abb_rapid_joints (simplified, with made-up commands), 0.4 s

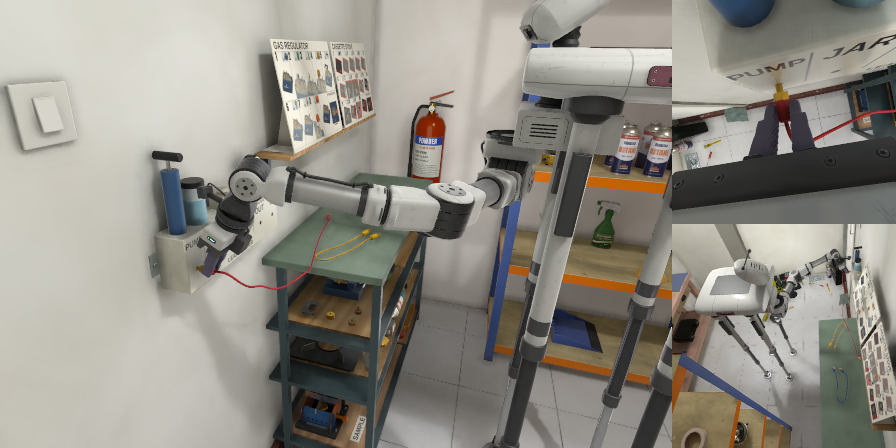R joints -81 91 79 60 -93 -73 17, 755 517 976, 47 4 -88, 8 -100 0, 14. Torso joints 618. Base. Camera 212 1122 1392, 37 -85 -38, -91 -41 1
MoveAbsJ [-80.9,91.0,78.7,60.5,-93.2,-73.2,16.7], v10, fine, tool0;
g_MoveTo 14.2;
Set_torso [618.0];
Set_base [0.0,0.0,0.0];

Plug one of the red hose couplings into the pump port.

MoveAbsJ [-78.7,90.5,78.4,57.7,-92.5,-71.8,17.2], v30, fine, tool0;
g_MoveTo 0.0;
Set_base [0.0,-0.1,0.0];
